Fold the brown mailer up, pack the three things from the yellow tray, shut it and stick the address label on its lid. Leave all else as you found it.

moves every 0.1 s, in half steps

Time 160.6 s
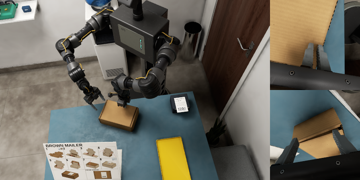C558 R420845434535591477554500584080e368774504 L463848433500600500530500595009e507745405

L498512501
L500510500
L500510500e494502502
L500510500
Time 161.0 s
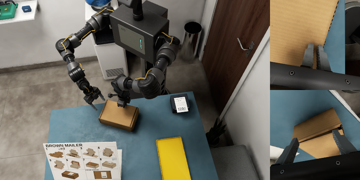C558 R420845435535591477554500584080e368774504 L463849433500600500530500595009e506746405

L500512500
L500516500
L499502498
hold
hold
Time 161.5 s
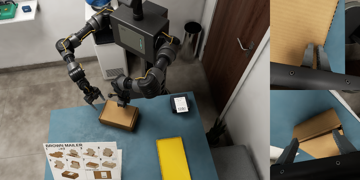C558 R420845435535591477554500584080e368774504 L463849433500600500530500595009e506746405

L500502500
hold
hold
R492504499493488500464 L521480484494502512535
R485510496484478502500 L541462469487502525500
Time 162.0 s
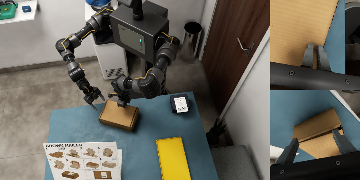C558 R420845434536590477552501586080e368774505 L464848432498600499531502595009e508745405

R480512497481472505500 L559468452483504533500
R485512496481472505500 L563490447484506535500
R485514496478474504500 L565504440483506533500
R486522495475478504500 L563506437483506533500e668546486
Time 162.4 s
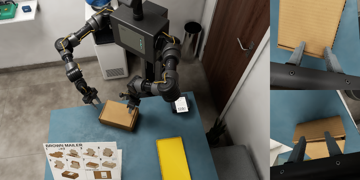C558 R416847434538588473537513592044e365776509 L474844423478597489532517593044e535746399

R494528495472486506500 L561506438483506533500e685556502
R502532496468494507500 L555508443483506533500e693572522
R508536497466498508500 L540530460481508535500e667592531
R509536498463500508500 L519552478479510531500
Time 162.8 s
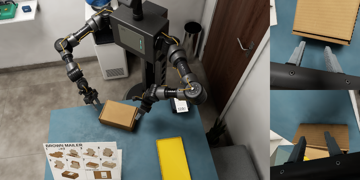C558 R416853433537583459528532591044e361784515 L485846412457588480529535589044e569760401

R508538497463500508500 L502572493477510530500
R505536496468500507500 L493574498476510528500
R512526496478500504500 L487556502485506519500
R521514494 L481528505
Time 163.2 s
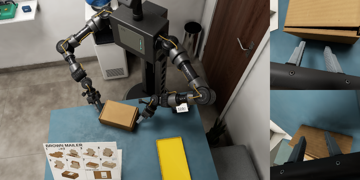C558 R417860432533573441525554580044e359794523 L486860410440574471527553580044e583779408

R524506495 L478508507498500504500
R515504493500500500500 L482504506
R509502496 L486500505
R509500498 L488498504
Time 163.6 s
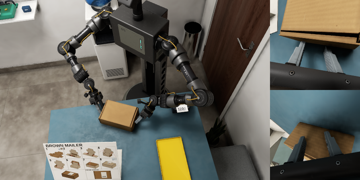C558 R421861431533573440525555580044e361796521 L483861411439573470526554580044e580781407

L492498503
hold
hold
R508498497 L492500503
R510498497 L489500506
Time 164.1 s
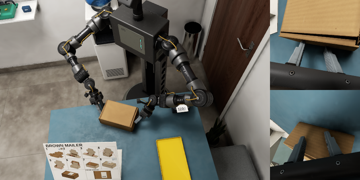C558 R421861431532573440525555580044e361796521 L482861411439573470526555580044e579781406

R512498496
hold
hold
hold
R514494499 L488492504
